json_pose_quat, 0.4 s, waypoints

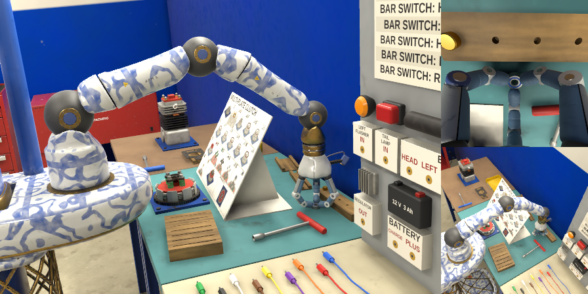R 653 -55 806, 0 0 -100, -49 -87 1, 18, tips 0 -17 132, 15 8 132, -15 9 132. Base. Camera 104 -1188 1355, 24 93 -28, 96 -28 -9
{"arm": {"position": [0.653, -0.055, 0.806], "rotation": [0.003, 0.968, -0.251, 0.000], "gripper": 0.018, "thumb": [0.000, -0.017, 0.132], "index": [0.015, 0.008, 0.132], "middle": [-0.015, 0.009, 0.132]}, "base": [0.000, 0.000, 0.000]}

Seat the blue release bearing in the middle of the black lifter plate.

{"arm": {"position": [0.651, -0.057, 0.812], "gripper": 0.003, "thumb": [0.000, -0.012, 0.129], "index": [0.007, 0.004, 0.127], "middle": [-0.007, 0.005, 0.127]}}
